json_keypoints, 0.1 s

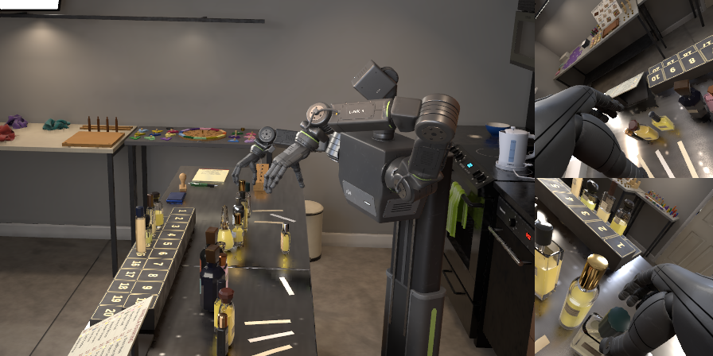R 256 -639 1070, 4 21 -98, 99 -11 2, 49, tips 12 9 105, 18 70 105, 3 70 105, -10 71 102, -23 72 92. L 447 170 1308, 0 0 -100, -100 0 0, 81, tips 13 10 103, 18 -89 104, 3 -89 105, -11 -90 102, -24 -88 86. Base. Camera 1114 1686 1810, -36 -89 -28, -93 37 2
{"right": {"points": [250.5, -664.0, 1186.7, 221.6, -635.1, 1068.8, 289.9, -642.8, 1070.2], "thumb": [12.5, 8.6, 104.6], "index": [17.8, 69.6, 105.4], "middle": [3.3, 70.1, 105.3], "ring": [-10.4, 70.5, 101.9], "little": [-23.1, 72.4, 91.7]}, "left": {"points": [447.0, 169.9, 1427.6, 396.6, 170.0, 1307.7, 497.2, 170.1, 1307.6], "thumb": [12.6, 10.3, 103.3], "index": [17.7, -89.0, 104.3], "middle": [3.4, -89.5, 105.3], "ring": [-10.6, -90.1, 102.1], "little": [-23.7, -87.8, 85.8]}, "base": [0.0, 0.0, 0.000]}

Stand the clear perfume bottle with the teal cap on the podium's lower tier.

{"right": {"points": [251.0, -664.8, 1150.4, 222.0, -636.1, 1032.5, 290.5, -643.7, 1033.9], "thumb": [12.5, 8.8, 104.7], "index": [17.8, 69.5, 105.5], "middle": [3.3, 69.7, 105.5], "ring": [-10.4, 70.4, 101.9], "little": [-23.2, 72.2, 91.3]}, "left": {"points": [447.4, 169.6, 1427.5, 396.9, 169.6, 1307.6, 497.5, 169.7, 1307.5]}}
